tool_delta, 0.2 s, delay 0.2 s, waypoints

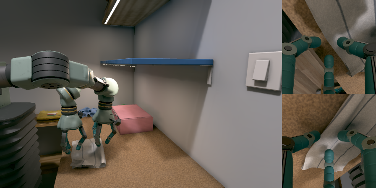R -175 341 736, -14 99 -2, -93 -14 -35, 35, tips 0 -25 147, 22 13 147, -22 13 147. L -289 351 688, 0 100 0, 93 0 37, 33, tips 0 24 147, 21 -12 147, -21 -12 147. Base. Camera 385, 0 17 99, 100 -1 0

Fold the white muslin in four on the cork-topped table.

R500501509503501499501t500498500i500500500m499500500 L500506508499500501501i500500500m500500500 B500500500
